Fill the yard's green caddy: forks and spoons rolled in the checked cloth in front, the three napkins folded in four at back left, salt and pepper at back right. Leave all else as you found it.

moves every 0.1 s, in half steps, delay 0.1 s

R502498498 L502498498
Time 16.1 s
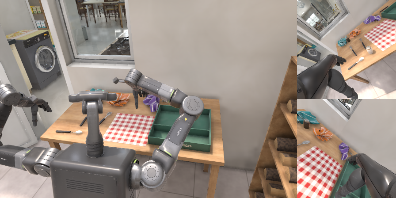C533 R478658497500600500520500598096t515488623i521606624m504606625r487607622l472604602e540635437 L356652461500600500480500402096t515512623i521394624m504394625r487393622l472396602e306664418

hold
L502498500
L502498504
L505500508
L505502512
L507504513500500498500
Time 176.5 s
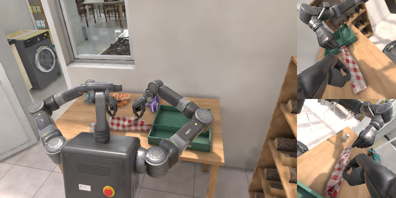C533 R476686500500600500401500517000t516542623i517556624m506545563r490543556l478542551e556663452 L433687506500600500401500513000t516461623i517447624m507455563r490457556l478458551e341657482

R506508520 L504506522
R508510521e495502506 L504508522
R508510521e495502506 L502510522
R508510523e493504507 L502512522
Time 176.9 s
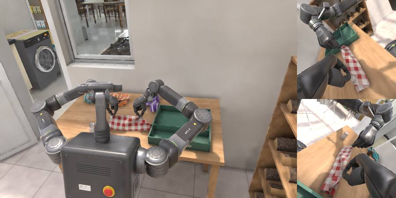C533 R477688504500600500401500517000t516542623i517556624m506545563r490543556l478542551e555664453 L434688510500600500401500513000t516461623i517447624m507455563r490457556l478458551e343658483

R506514522e491508509 L504514522
R506518522 L504516522
R506520520 L504520520
R506518520 L504520520
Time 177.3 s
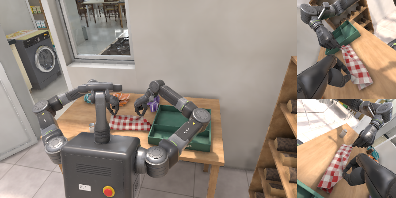C533 R479692509500600500401500517000t516542623i517556624m506545563r490543556l478542551e553666455 L434692515500600500401500513000t516461623i517447624m507455563r490457556l478458551e345660485

R505520518 L504520518
R505522516 L503522516
R505524514 L503522514e508506505
R503522512 L503524512e508506505
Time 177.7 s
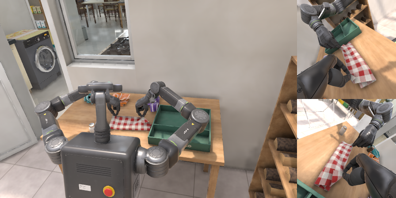C533 R479696512500600500401500517000t516542623i517556624m506545563r490543556l478542551e553667456 L435696519500600500401500513000t516461623i517447624m507455563r490457556l478458551e347662486

R503522510 L503522510
R503522508 L501524506
R502524506 L501522506
R502522504 L500520504
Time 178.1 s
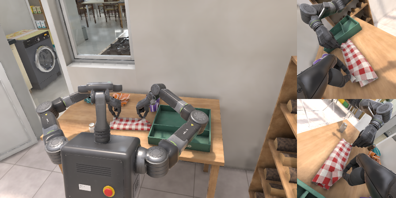C533 R480700515500600500401500517000t516542623i517556624m506545563r490543556l478542551e552670456 L435701521500600500401500513000t516461623i517447624m507455563r490457556l478458551e347663486

R500520502 L502520502
R500518500 L502518500
R500514498 L500516498
R502512498 L500512498
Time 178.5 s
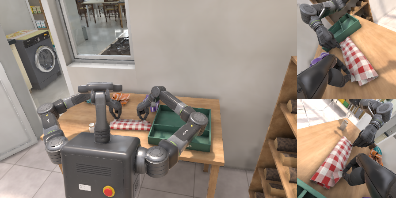C533 R480705516500600500401500517000t516542623i517556624m506545563r490543556l478542551e552672456 L436705522500600500401500513000t516461623i517447624m507455563r490457556l478458551e348665486

R502510498 L500508498
L500504498
hold
R500498498
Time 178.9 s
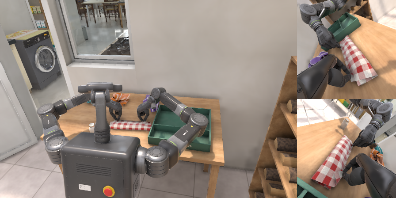C533 R480707516500600500401500517000t516542623i517556624m506545563r490543556l478542551e552673456 L436707522500600500401500513000t516461623i517447624m507455563r490457556l478458551e347666486

hold
hold
hold
R500502500 L502502502
R500506502 L502506504t503473488
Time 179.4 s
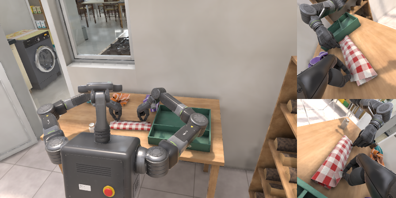C533 R480707516500600500401500517000t516542623i517556624m506545563r490543556l478542551e552673456 L435707522500600500401500513000t516461623i517447624m507455563r490457556l478458551e347666486

R502506502t501515493i502484492m500500502r500499502l501499501 L502506502t502482492i503516492m500500502r500501502l500501501
Rt500498499i500499498m500497504r500497504l501498505 Lt500499499i500499499m500500504r500502506l500501503
Rt500487502i499509501m500499509r500498508 Lt499511501i498488501m500503508r500503507l501503506
R500498498t499484502i498511502m500500508r500499507 Lt498513501i496486501m499501509r500501507l501502507
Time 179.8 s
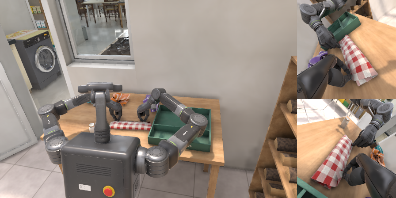C533 R480708516500600500401500517000t516542622i516556624m506544565r490541558l479541553e552674456 L436709523500600500401500513000t517461623i519447624m507455565r490459558l478459552e348667487

Ri498511502l500500502 L500498498t499513501i497487501
Rt499494501i499504501m500500502r500500502l500500502 Lt500505500i499495500r500499503
Rt500499500m500500502r500500501 Li500499500m500500501r500500502l500500501
Rr500500501l500500502
